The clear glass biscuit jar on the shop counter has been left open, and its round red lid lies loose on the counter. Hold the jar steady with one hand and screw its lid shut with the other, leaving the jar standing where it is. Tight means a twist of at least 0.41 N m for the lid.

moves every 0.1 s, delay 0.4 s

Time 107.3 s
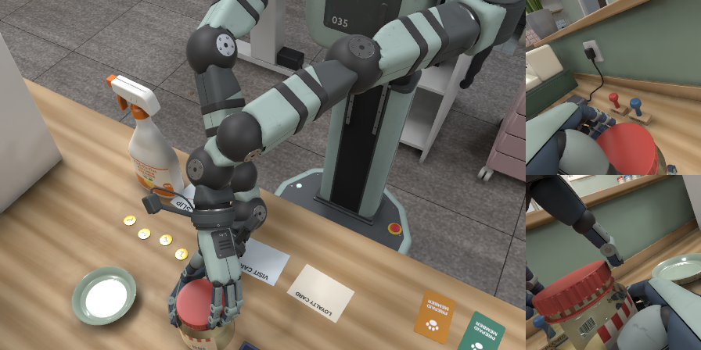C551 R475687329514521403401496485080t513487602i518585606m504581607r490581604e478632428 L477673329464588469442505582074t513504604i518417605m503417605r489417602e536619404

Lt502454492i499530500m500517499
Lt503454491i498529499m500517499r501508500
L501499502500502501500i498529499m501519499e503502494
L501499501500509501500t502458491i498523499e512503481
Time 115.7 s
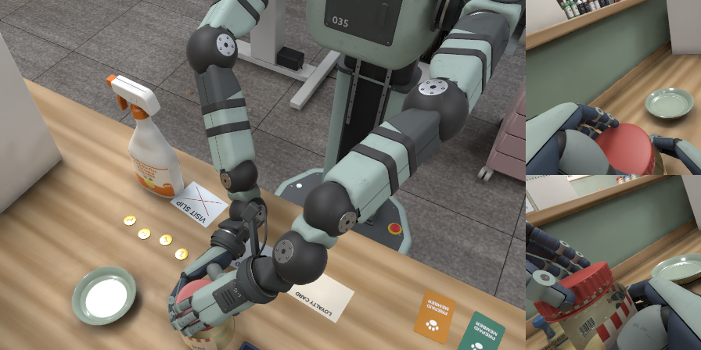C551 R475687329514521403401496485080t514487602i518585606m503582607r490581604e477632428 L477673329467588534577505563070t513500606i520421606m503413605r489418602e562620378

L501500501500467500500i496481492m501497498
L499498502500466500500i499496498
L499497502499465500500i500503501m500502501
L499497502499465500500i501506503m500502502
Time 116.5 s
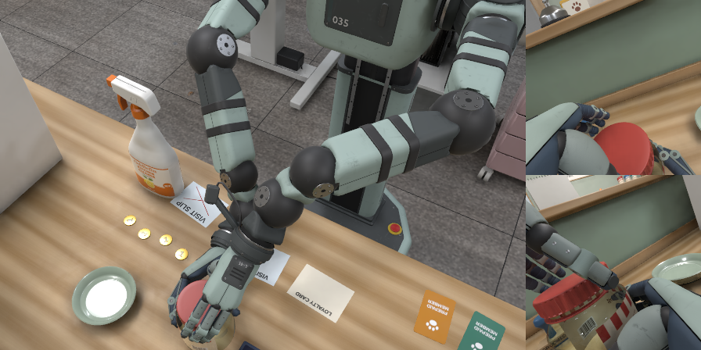C551 R475687329514521403401496485080t513487602i519585606m504582607r490581604e478632428 L476673329453588499506505600081t512515601i518405601m504405602r490406599e567621375

L499498502500472500500
L501501503500475500500e462502544
L502499502499478500500e476503532
L507503501500484499500
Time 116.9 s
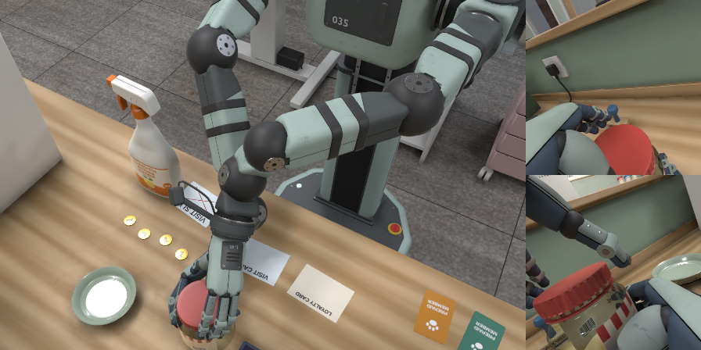C551 R475687329514521403401496485080t513487602i519585606m504582607r490581604e478632428 L476673328457588479465505594081t512515601i518407602m504405603r490406599e549621387

hold
L504500500
Rt499533503 L503499501500500500500
hold
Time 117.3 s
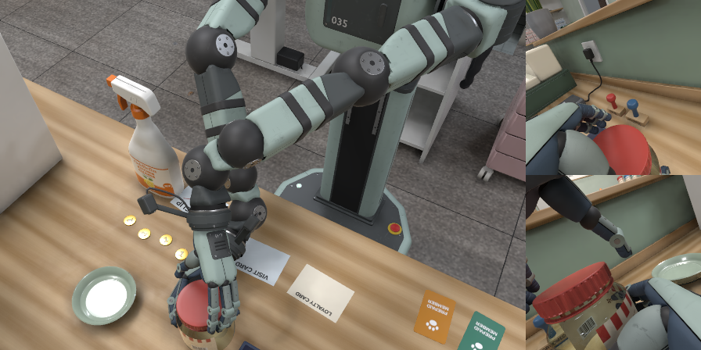C551 R475687329514521403401496485080t513487602i519585606m504581607r490581604e478632428 L476673329466588468438505579081t512515601i518406602m504405603r490406599e538622400

L502499501
hold
hold
Lm500501500
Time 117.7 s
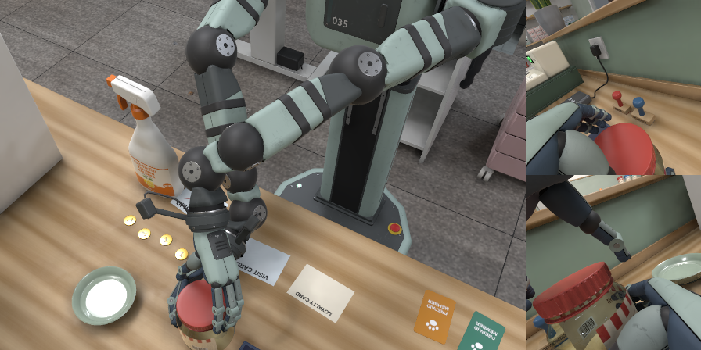C551 R475687329514521403401496485080t514487602i519585606m504581607r490581604e477632428 L476673328467588467437505578081t512515601i518406602m504405603r490406599e537622401

Lt500497502i500504502m500505502r500503502
Lt500493503i500507503m500508502r500506503
Lt500490504i500510504m500511502r500510502
Lt500488502i500510502m500511501r500511501
Lt500491501i500508501m500510500r500511500
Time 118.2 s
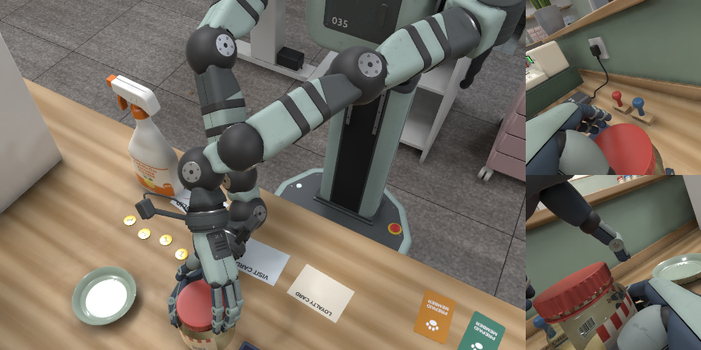C551 R475687329514521403401496485080t514487602i519585606m504581607r490581604e477632428 L476674328467588467437505578081t512515601i518407602m504407603r490406600e537622401

Li500505500m499500500r500505500
Lt500501500i500506500m500506500r500506500
Lt501482503i500516501m500511500r500507500
Lt501463500i499526499m500517499
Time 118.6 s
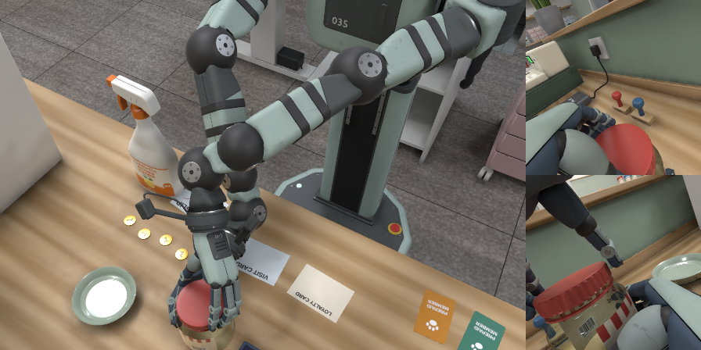C551 R475687329514521403401496485080t514487602i519585606m504581607r490581604e477632428 L476674328467588467437505578073t512503604i518418605m504417605r490418602e538622401

Lt502450495i499529497m500518498r500507500
L501499502500506501500i499528497r500507500e507502491
L501501502500514501500t501452494i498528497m501519498e517505477
L503501501500522500500i498524498m502521498r501509500
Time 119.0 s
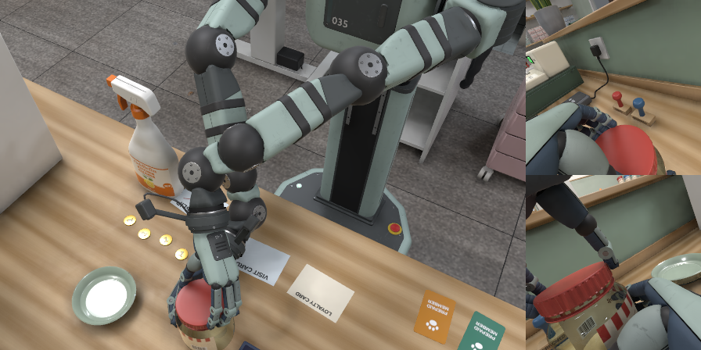C551 R475687329514521403401496485080t514487602i519585606m504581607r490581604e477632428 L476673328467588467437505578070t513503605i518422605m503420605r490423602e538622400

L505502502501527499500
L505503502501530499500
L503503502501531499500t498454493i499524497
L502503502501529499500
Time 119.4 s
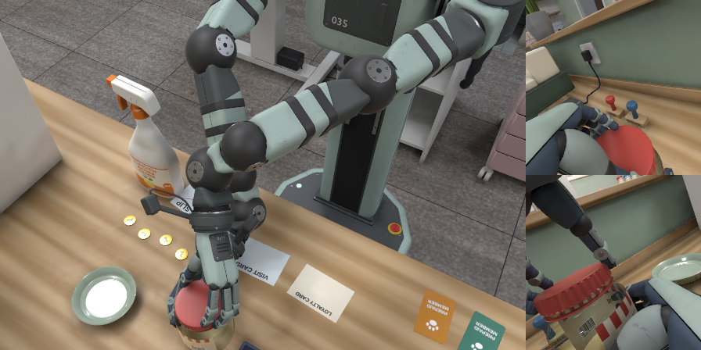C551 R475687329514521403401497485080t515487602i518585606m503581607r490581604e477632428 L475673328460588472452506588065t514500606i518425605m502419605r488422602e545624391

L501503501501525500500t496454493r502509500
L500502501501524500500
L500502501501524499500t495454493i498525497
L500502501500525499500
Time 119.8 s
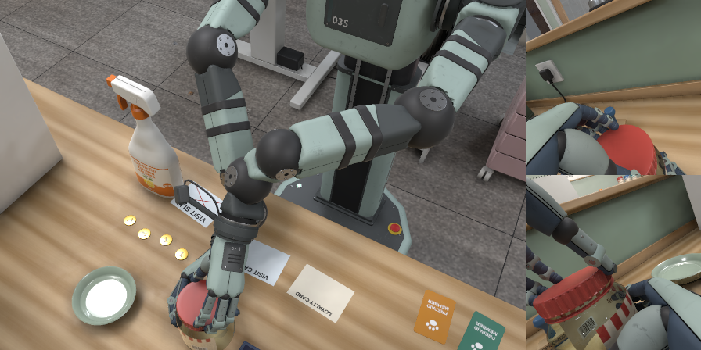C551 R475687329514521403401496485080t513487602i519585606m504582607r490581604e478632428 L477673329453588493496506600065t516500606i519425606m502418605r489422602e562625377

L500503502500524499500t493454493m503522497
L499502502501523499500
L499503502501521499500t490455493
L499503503500519499500
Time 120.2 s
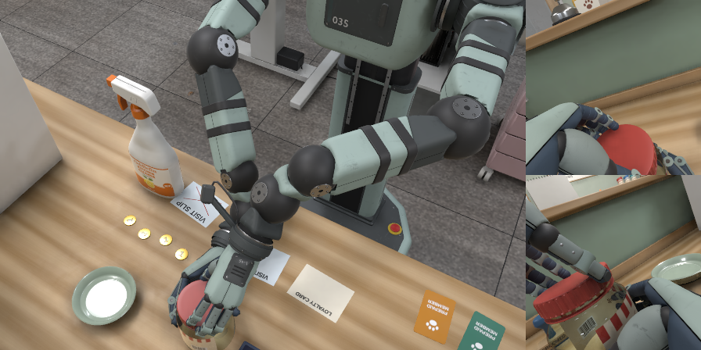C551 R475687329513521403401496486080t513487602i519585606m504582607r490581604e478632428 L477673329453588507524506597065t517500606i518425605m502419605r489423602e571624373

L499503503500516499500t488455493m504522497
L499502503500511499500
Lt486454492r503508500
hold
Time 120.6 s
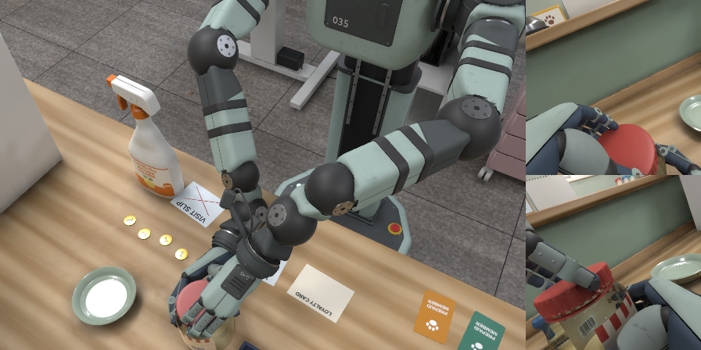C551 R475687329512521403401496487080t514487602i518585606m504581607r490581604e478632428 L477673329456588519549506587065t518499606i518425605m501419605r489423602e572623372

Lt484454492
Rt498531504i500477503m500487500r500495500 L500503504501504499500t489456494i499523498m503520498r502507500
Rt498513503i500490502m500494500r500498500 L500502504t493481501i500511500m502509500r501503500
Rt501500500i500500501m500501500r500501500 L500500505500503499500t501500500i500499500m500500501r499500500
Rt500499500i500501500 L500500505500502499500t500501500m500499500r500499500
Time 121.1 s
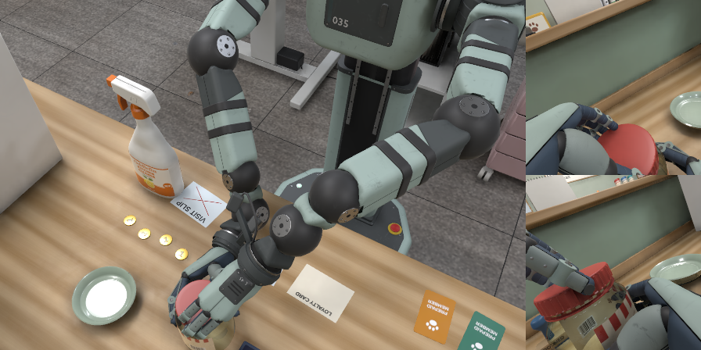C551 R475687329511521403401496488080t515487602i518585606m503581607r490581604e478632428 L477673328457588521555506584065t518500606i518425605m501419605r489424602e572623373

L499500504501501499500
Ri500499500m500501500r500501501 L499500503t499501500i499501501m501500500r501499500
Rt500499500i500499500m500501500r500502500 L499500503500500499500t499502500i499500501m501499500r501499500e494503503
R500498505t500497498i500503498m500506499r500507498 L499496503500501499500t499506498i499495500m501495500r501494500e494502503
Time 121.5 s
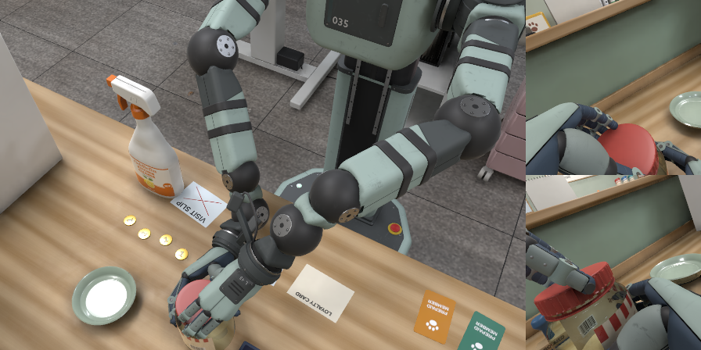C551 R475687329512521403401496487080t516485602i518587605m503583606r490582604e478632428 L477673329458588522555506583069t519501606i518422605m501417606r488422602e572622372

R499498512t498495497i500509495m500512496r500512495 L500489503500503500500t497512496i499487498m502491499r501486499
R496495523t498494496i500513491m500515493r500515492 L503479505500500502500t495515494i499481494m503487496r501481496
R494490535t499494496i500513492m500514492r500515491 L507469508500494505500t497514493i500484493m502489494r501484495
R495486541t500493495i500512492m500512492r500514490 L512468512500489506500t497509495i500493496m501494496r500493496
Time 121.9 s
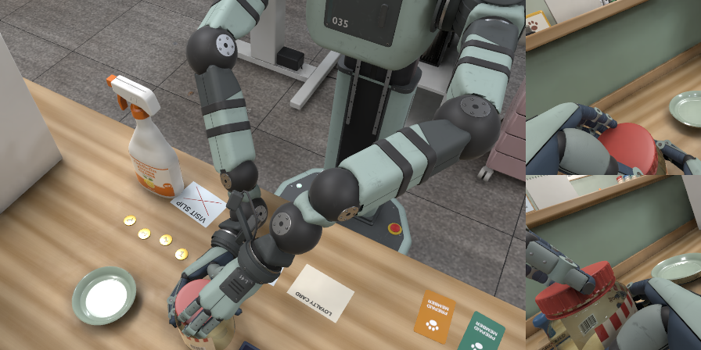C551 R475687330514521403401497485080t515483601i518589604m503586606r490585604e477632428 L477673329458588522555505584074t518503606i518420606m501414605r489420602e572623372

R495483542t499493494i500508494m500509493r500511492e480472511 L516471515500487507500t499503498i500500499m500499499
R494480540i500504497r500506496 L519475517500486508500i501498498m500501500e529504492
R495477537t498498497i500501499r500502499 L520479518501486509500
R496479531t500499499 L521483519501486508500i501496497
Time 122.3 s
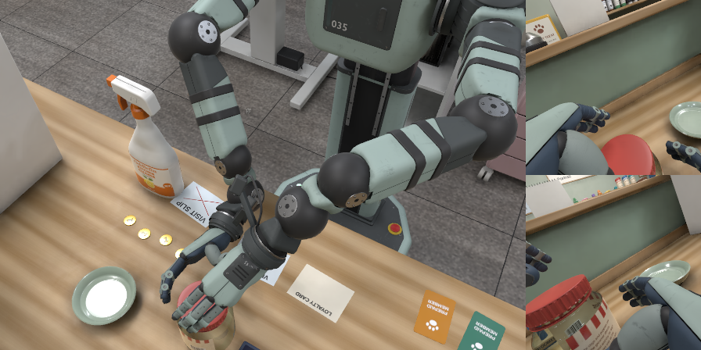C551 R473683345514521403401496485080t514475596i518605594m503604597r490605593e468623432 L480661332451585518546508588081t514519598i517404601m503401600r490401598e580620370

R496480524r500499500 L521482520501487508500
R498487516 L519486519500488507500
L516490516500490506500
L510493510501494504500
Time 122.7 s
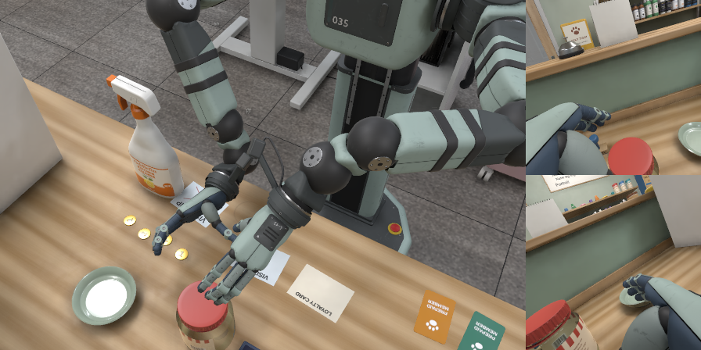C551 R471675358514521403401496485080t512472592i518607592m503608594r490608590e461611438 L487653338440579508528511595081t513519599i518404601m503402600r489402597e592621368

hold
hold
hold
hold
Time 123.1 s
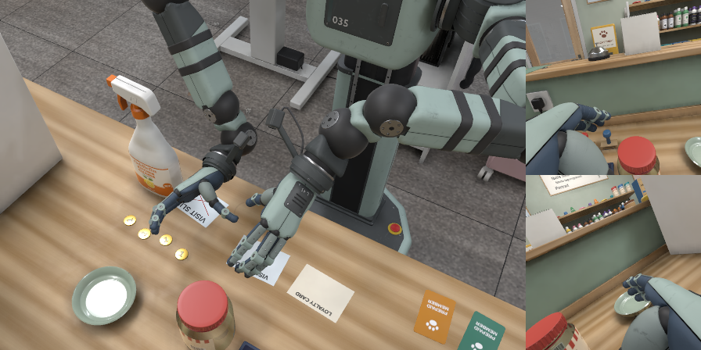C551 R470672362514521403401496485080t513471592i518607592m503608594r490608590e459607440 L493648344432573499513513598081t513519599i518404601m503402600r489401597e597620367

L501499502
hold
hold
hold
hold
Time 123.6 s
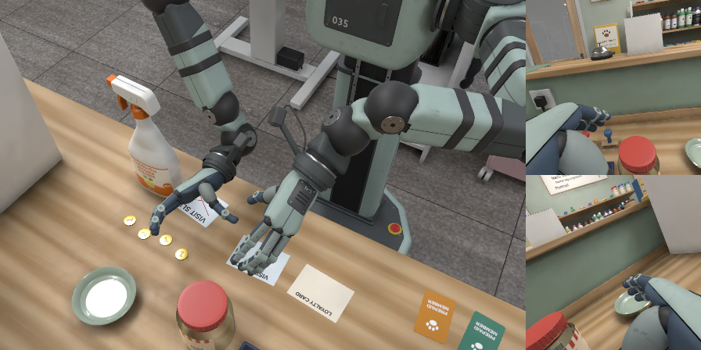C551 R470672361514521403401496485080t513471592i518607592m503608594r490608590e459607440 L494648344432573500513513598081t513519599i518404601m503402600r489401597e597620367

hold
hold
hold
hold
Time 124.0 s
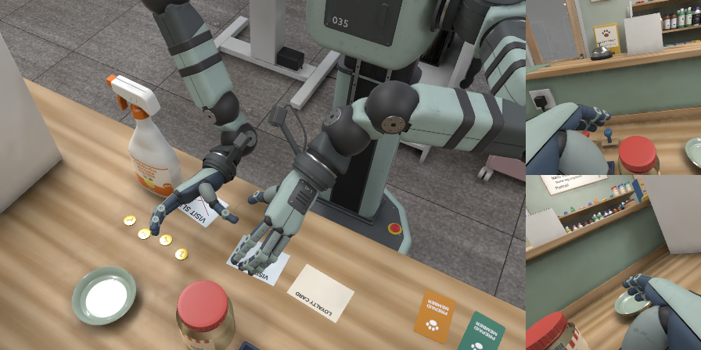C551 R470672361514521403401496485080t513471592i518607592m503608594r490608590e459607440 L494648344432574500513512598081t513519599i518404601m503402600r489401597e597620367

hold
hold
hold
hold
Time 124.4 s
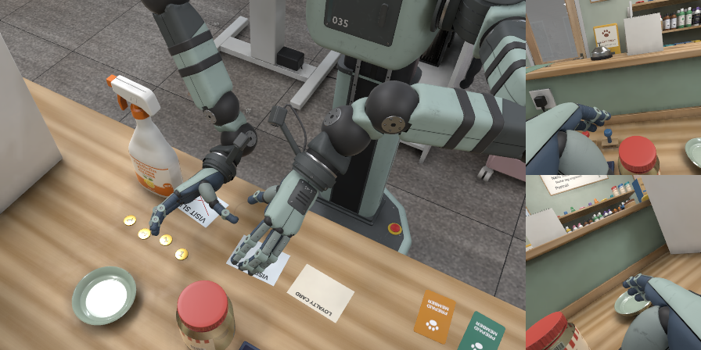C551 R470672361514521403401496485080t513471592i518607592m503608594r490608590e459607440 L494648344432574500513512598081t513519599i518404601m503402600r489401597e597620367

done
